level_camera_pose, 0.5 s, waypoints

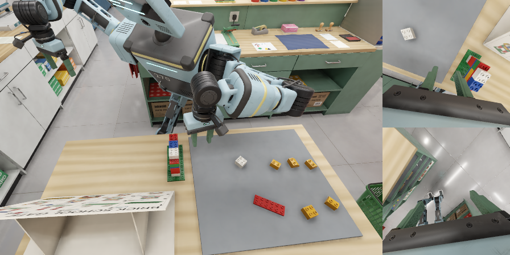R -534 404 702, 0 100 0, -87 0 49, 110. L 37 489 391, 0 100 -1, -95 0 -31, 41. Base. Camera 625, 0 73 68, 100 0 0
R367601426500600500413500549110 L509622348500600499405500469041 B500500500

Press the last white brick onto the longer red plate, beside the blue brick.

R366601426 L548642346500600500427500431041
